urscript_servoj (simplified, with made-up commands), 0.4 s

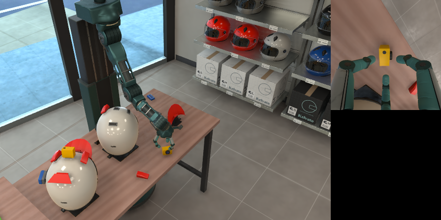R joints 8 27 60 34 -109 60, 493 4 76, 1 0 -100, 45 -89 0, 57, tips 0 -37 153, 32 18 152, -32 19 152. Torso joints 768. Base. Camera 1457 -953 1424, -55 55 -62, 71 70 -1
servoj([0.1333, 0.4792, 1.0410, 0.5965, -1.8978, 1.0529])
rq_move(156)
set_thumb([0.000, -0.037, 0.153])
set_index([0.032, 0.018, 0.152])
set_middle([-0.032, 0.019, 0.152])
set_torso([0.768])
set_base([0.000, 0.000, 0.0000])

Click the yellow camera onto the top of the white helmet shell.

servoj([0.1332, 0.5264, 0.8094, 0.5698, -1.7440, 0.9477])
set_thumb([0.000, -0.036, 0.152])
set_index([0.032, 0.019, 0.152])
set_base([0.000, 0.000, 0.0004])
